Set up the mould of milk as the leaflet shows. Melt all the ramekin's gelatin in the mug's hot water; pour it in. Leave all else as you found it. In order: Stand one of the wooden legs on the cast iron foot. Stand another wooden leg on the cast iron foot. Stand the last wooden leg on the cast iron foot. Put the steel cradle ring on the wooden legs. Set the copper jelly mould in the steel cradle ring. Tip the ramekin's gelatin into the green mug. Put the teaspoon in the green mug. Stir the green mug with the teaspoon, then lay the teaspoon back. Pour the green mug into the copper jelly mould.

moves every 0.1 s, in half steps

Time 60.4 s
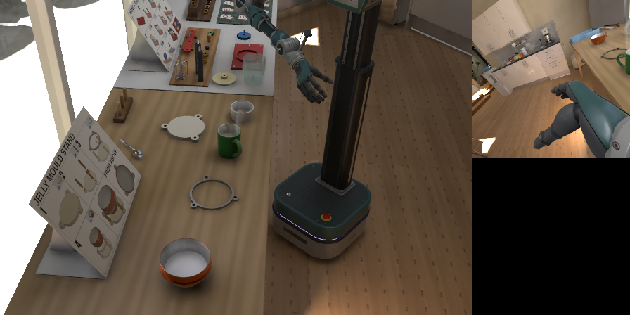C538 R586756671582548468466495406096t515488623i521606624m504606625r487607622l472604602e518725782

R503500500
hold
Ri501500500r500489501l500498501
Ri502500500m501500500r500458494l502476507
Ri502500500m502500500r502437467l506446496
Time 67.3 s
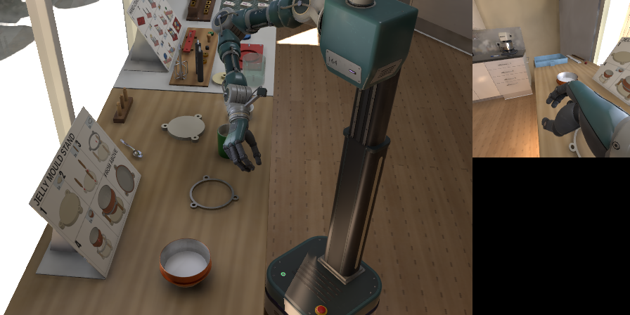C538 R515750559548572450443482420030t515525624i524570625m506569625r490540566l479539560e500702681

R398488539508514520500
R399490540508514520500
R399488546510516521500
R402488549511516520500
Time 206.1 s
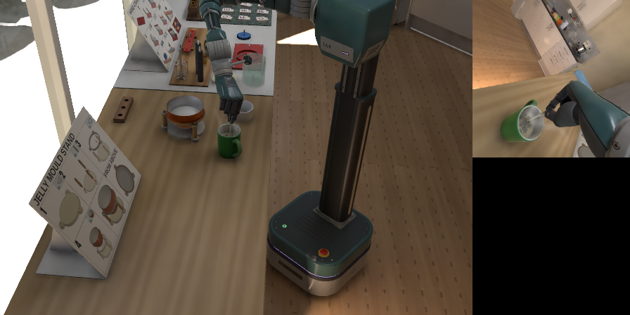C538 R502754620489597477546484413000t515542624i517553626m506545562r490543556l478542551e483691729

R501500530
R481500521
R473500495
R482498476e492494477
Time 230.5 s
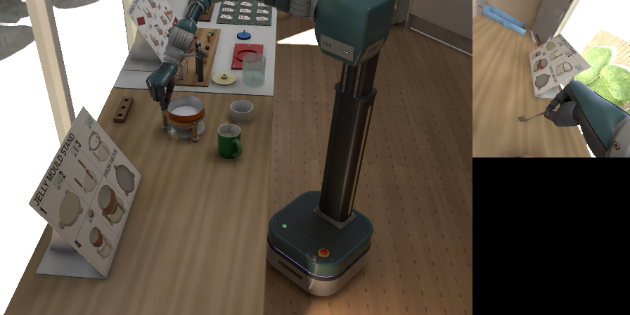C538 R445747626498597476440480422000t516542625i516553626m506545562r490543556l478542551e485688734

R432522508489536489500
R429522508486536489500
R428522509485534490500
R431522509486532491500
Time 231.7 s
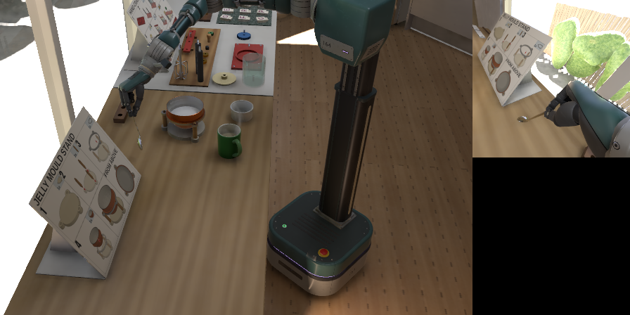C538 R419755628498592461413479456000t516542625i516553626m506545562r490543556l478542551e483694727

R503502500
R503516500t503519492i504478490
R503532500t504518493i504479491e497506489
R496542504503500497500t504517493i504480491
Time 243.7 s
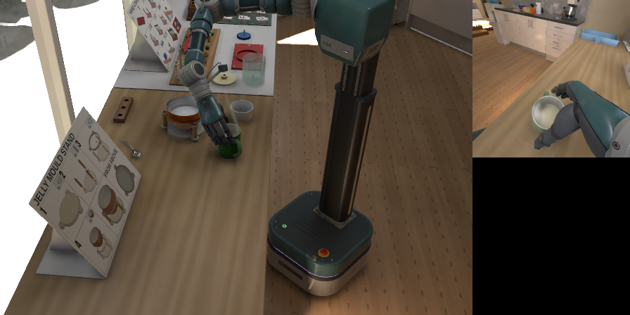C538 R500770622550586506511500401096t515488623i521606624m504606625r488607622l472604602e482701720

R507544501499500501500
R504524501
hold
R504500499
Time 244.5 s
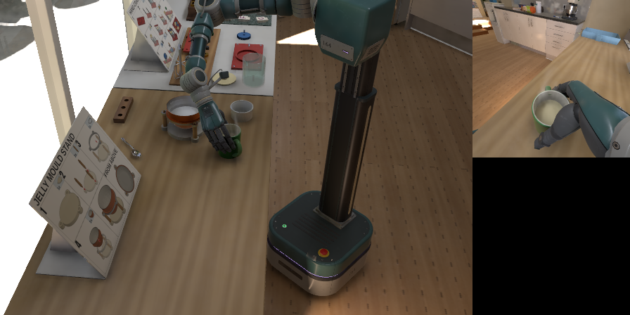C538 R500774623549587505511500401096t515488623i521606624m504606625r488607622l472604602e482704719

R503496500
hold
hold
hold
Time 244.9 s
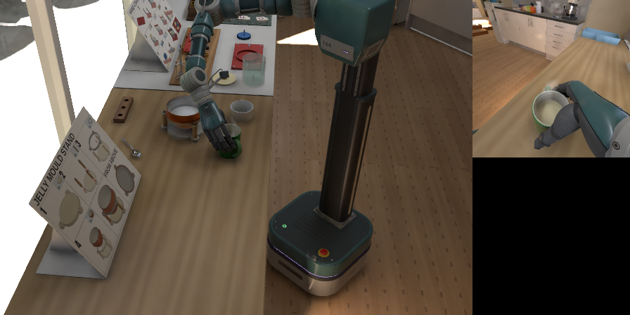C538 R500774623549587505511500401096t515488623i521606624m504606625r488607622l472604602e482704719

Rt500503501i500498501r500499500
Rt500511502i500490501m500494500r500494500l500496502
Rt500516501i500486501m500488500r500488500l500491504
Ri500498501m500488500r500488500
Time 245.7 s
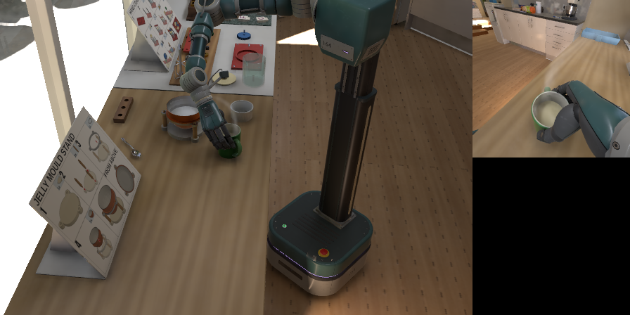C538 R500774622549587505511500401080t515501624i521601626m504591626r487589622l473592608e482704719

R503500503t502537496i499482503m500497499
Rt503545492i499479502m500491499
hold
hold
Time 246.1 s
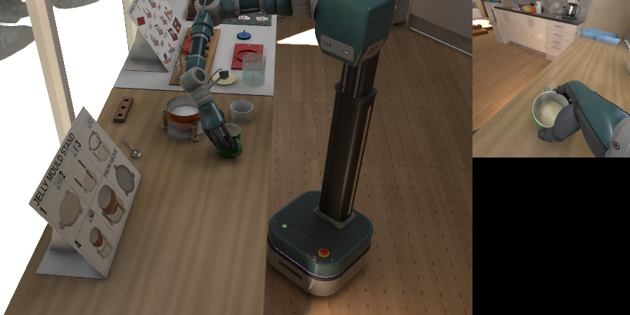C538 R500774622549587505511500401077t514503624i521599626m504589625r488592622l473590609e482704719

Rt504543493
hold
hold
R504484501e499492501
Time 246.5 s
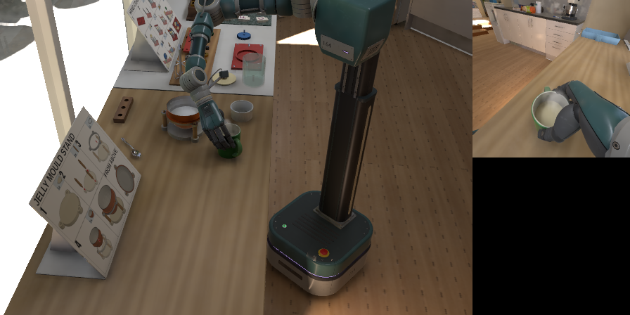C538 R500774622549587505511500401077t514503624i521599626m504589625r488592622l473590609e482704719

R503466503e497480506
R496440504e497468514
R489424508499502501500
R476410518500504503500
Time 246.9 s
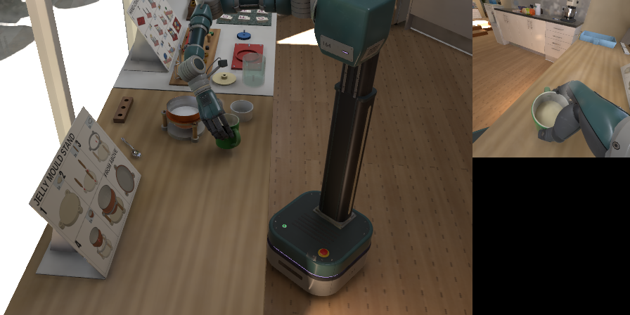C538 R498762624549587505510500401077t513503624i521599626m503589625r488592622l473590609e482699722

R464408527499506504500
R453414535500506506500
R447424540500506506500
R442430543501508507500t506544493i499480502
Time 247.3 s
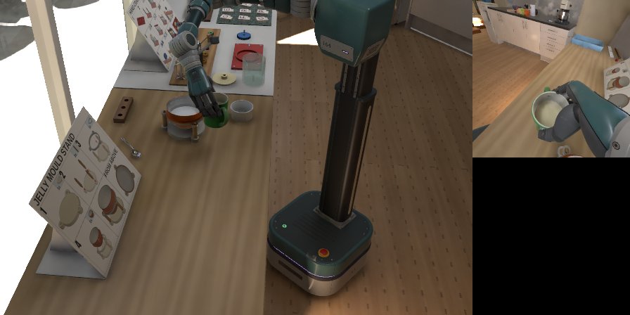C538 R488746631546589502506500400077t513503624i521599626m503589625r488592622l473590609e484692731

R439436546500508508500
R434444547500508511500
R430454552500510514500e514482537
R427466554501510518500e515482536
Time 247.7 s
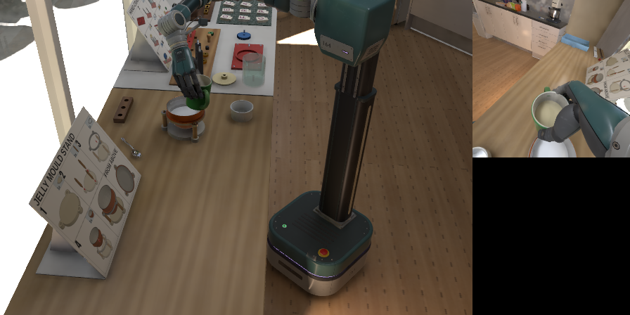C538 R473736641538592499499500400077t514503624i521599626m504589625r488592622l473590609e487689739

R427480557501510521500
R426496556503508525500
R427508554501508527500
R437522547501506524500
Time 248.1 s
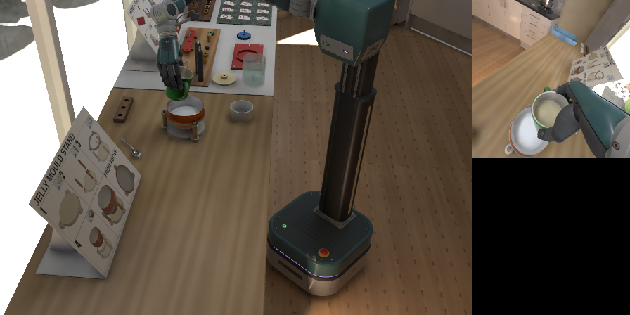C538 R457737653522598498493500400077t515503624i521599626m504589625r488592622l473591609e490688745

R453528538501506521500
R471530525
R487526513501502507500
R497516503
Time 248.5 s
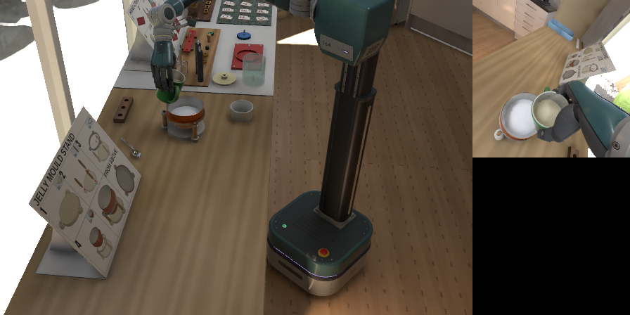C538 R450743658515599499491500400077t515503624i521599626m504589625r488592622l473591609e491689748

R503504500500500503500
hold
hold
hold
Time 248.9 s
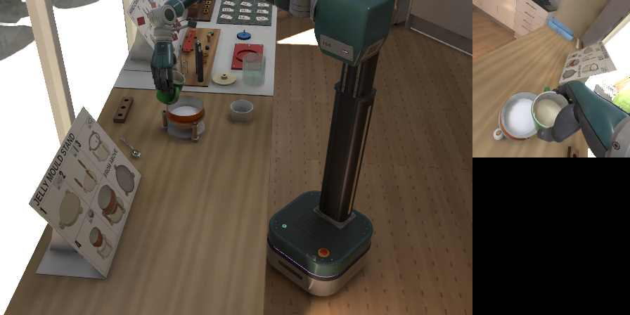C538 R451744658514599499491500400077t515503624i521599626m504589625r488592622l473591609e492689748

hold
hold
hold
hold
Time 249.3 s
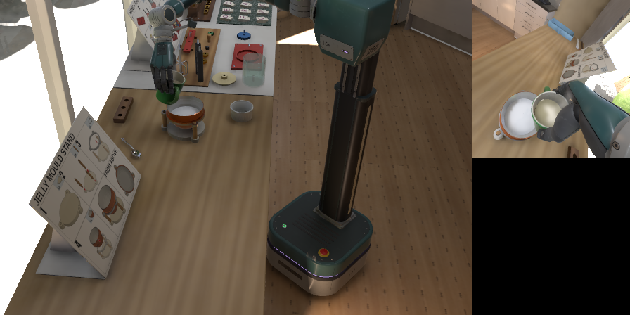C538 R451744658514599499491500400077t515503624i521599626m504589625r488592622l473591608e492689748

R504494499500500508500
R509494497501500518500
R513496499503500528500
R514496497504500535500
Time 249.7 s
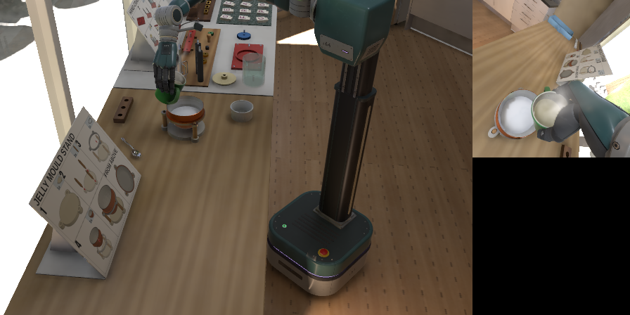C538 R451744657500600500491500400077t515503624i521599626m504589625r488592622l473591608e493688750

R514498497502500540500
R514500497504500541500
R514504497504500538500
R511504497502500537500
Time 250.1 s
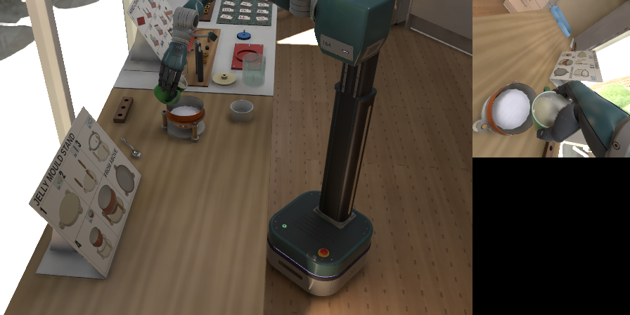C538 R452745657473596503491500400076t516503624i521599626m504589625r488592622l473592608e496688754

R510508499502500537500
R508510500502500537500
R508514500504500535500
R506516500504500535500
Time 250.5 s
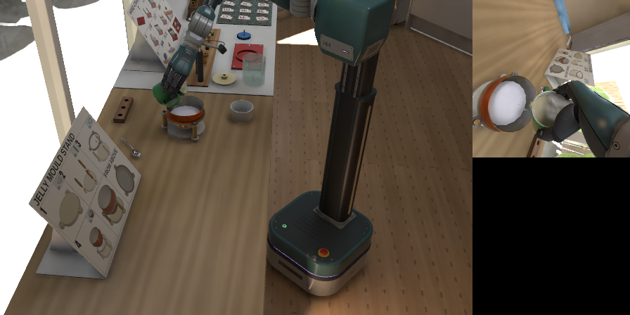C538 R452748657451587505490500400076t517502624i521599626m504588625r488592622l473592608e497689756

R504516499502500534500
R504514499503498531500t501544492i499480502m500494500
R504512499503498531500
R503512500504500530500
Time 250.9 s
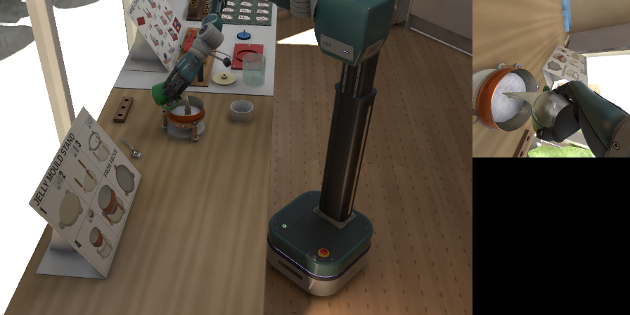C538 R451751657433574506491500400076t517502624i521599626m504588625r488592622l473592608e497690756

R506510500503500528500
R506510500503500528500
R508508500503500528500
R508506500504500530500t500544492
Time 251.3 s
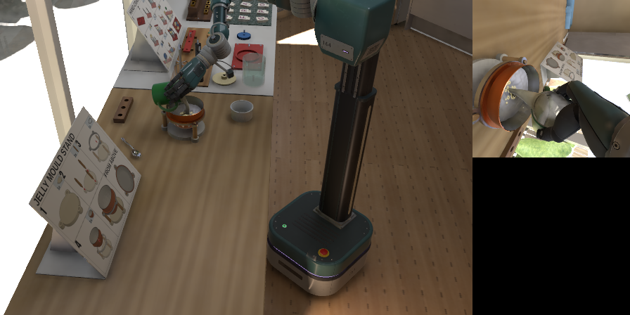C538 R451753657420560508490500400076t517502624i521599626m504588625r488592622l473592608e496692754

R510504499503500528500
R510504499503500528500
R510502499503500528500e489508483
R513502499503500531500
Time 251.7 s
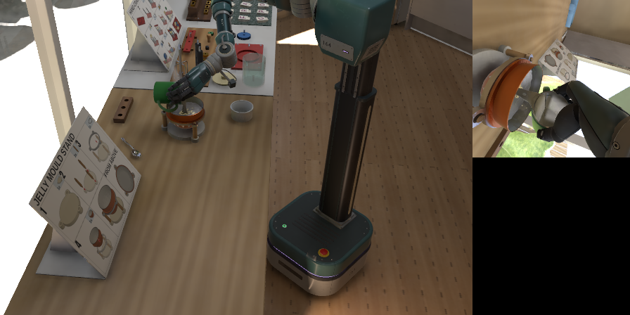C538 R453754657410543509491500400076t516502624i521599626m504588625r488592622l473592608e494694751

R514498497503500531500
R516500499503500531500
R516498499503500531500
R516498499503500531500
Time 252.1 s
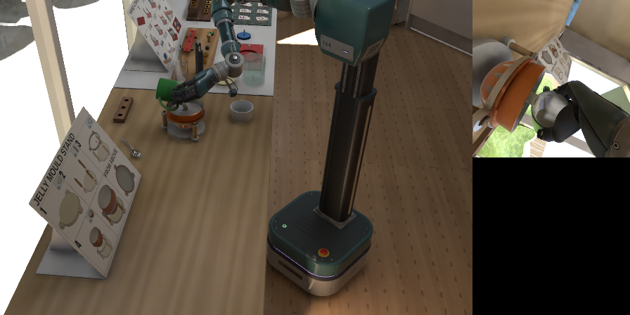C538 R455753657403523509491499400076t516502624i521599626m504589625r488592622l473592608e492698747

R513496499504500527500
R511498500504500521500
R508498500501500513500
hold
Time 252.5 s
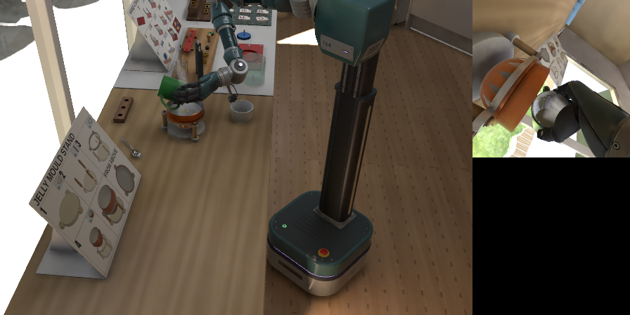C538 R456753656401510509491500400076t516502624i521599626m504589625r488592622l473592608e490701744

hold
hold
R503498500
hold
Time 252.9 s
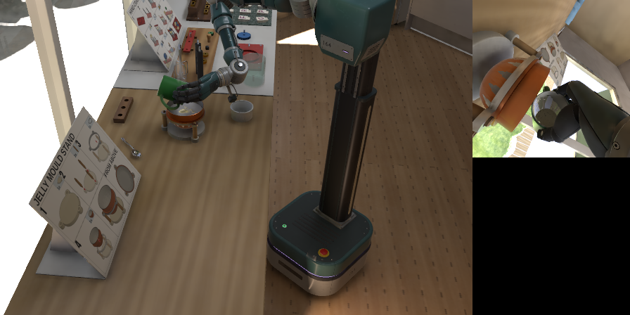C538 R456753656401510509491500400076t516502624i521599626m504589625r488592622l473592608e490701743

Rt500544492i499481502
hold
R503498500500500500500
R500498500499500493500
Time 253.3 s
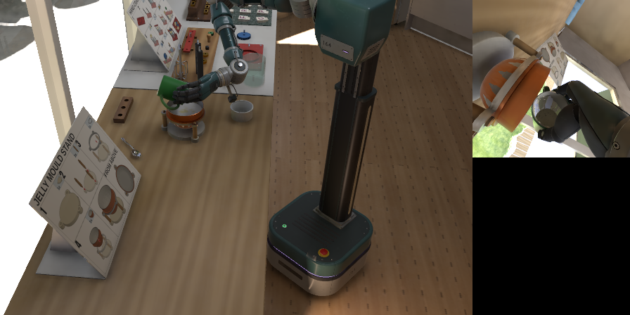C538 R456753656401511509491500400076t514503624i522599626m504589625r488592622l473592608e490701743

R496496501499500484500
R490496501497500475500
R490496501498500466500
R487496501496500462500t503544492i499481502
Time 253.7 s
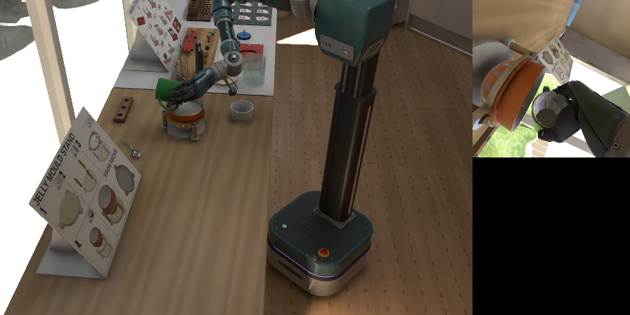C538 R454753657405531509491500400076t514503624i522599626m504589625r488592622l473592608e492697747

R489492500496500459500
R489490500496500459500
R492488500496500459500
R493486501496500462500
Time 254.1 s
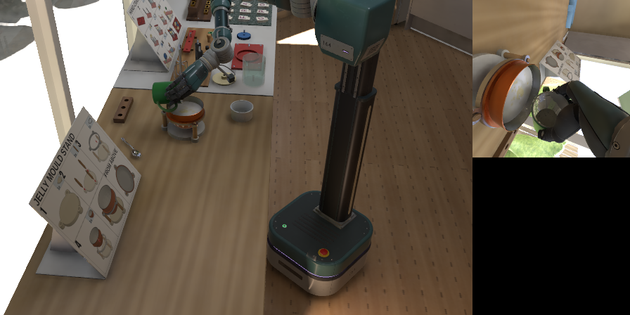C538 R451753657418557508490500400076t514503624i522599626m504589625r488592622l473592608e495693753

R496482501496500462500
R500478503496500462500
R504474499496500462500
R514468492496500462500t504544492i498481502
